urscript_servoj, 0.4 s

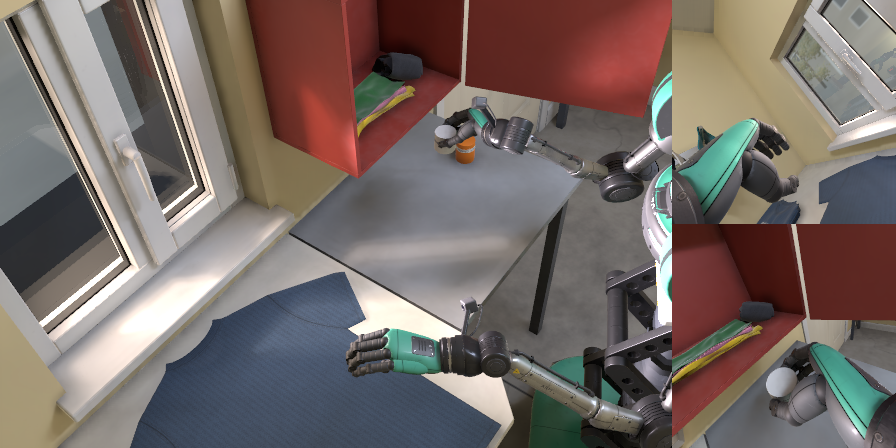R joints 19 12 -18 121 -35 -98 111, 531 -258 1074, 78 0 -62, 0 -100 0, 43, tips 15 21 124, 21 78 125, 4 80 125, -12 76 121, -28 76 109. L joints 5 26 10 117 3 -36 23, 574 381 1099, 75 16 -64, -63 -13 -77, 40, tips 15 -20 124, 21 -74 125, 4 -74 125, -12 -74 121, -27 -77 109. Torso joints 333. Base. Camera 358 1006 2169, 24 -64 -73, -96 -25 -9
servoj([0.3349, 0.2055, -0.3129, 2.1054, -0.6192, -1.7042, 1.9326]) # right
rq_move(141) # right
set_thumb([0.015, 0.021, 0.124]) # right
set_index([0.021, 0.078, 0.125]) # right
set_middle([0.004, 0.080, 0.125]) # right
set_ring([-0.012, 0.076, 0.121]) # right
set_little([-0.028, 0.076, 0.109]) # right
servoj([0.0890, 0.4576, 0.1820, 2.0342, 0.0594, -0.6365, 0.3939]) # left
rq_move(150) # left
set_thumb([0.015, -0.020, 0.124]) # left
set_index([0.021, -0.074, 0.125]) # left
set_middle([0.004, -0.074, 0.125]) # left
set_ring([-0.012, -0.074, 0.121]) # left
set_little([-0.027, -0.077, 0.109]) # left
set_torso([0.333])
set_base([0.000, 0.000, 0.0000])

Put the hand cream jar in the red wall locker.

servoj([0.5790, 0.1788, -0.3783, 2.0259, -0.5370, -1.8057, 1.8488]) # right
rq_move(180) # right
set_thumb([0.016, 0.041, 0.119]) # right
set_index([0.020, 0.065, 0.123]) # right
set_middle([0.004, 0.073, 0.124]) # right
set_ring([-0.013, 0.073, 0.121]) # right
servoj([0.0881, 0.4587, 0.1830, 2.0347, 0.0610, -0.6356, 0.3940]) # left
rq_move(149) # left
set_thumb([0.015, -0.019, 0.124]) # left
set_middle([0.004, -0.075, 0.125]) # left
set_little([-0.027, -0.076, 0.109]) # left
set_base([0.000, 0.000, -0.0001])
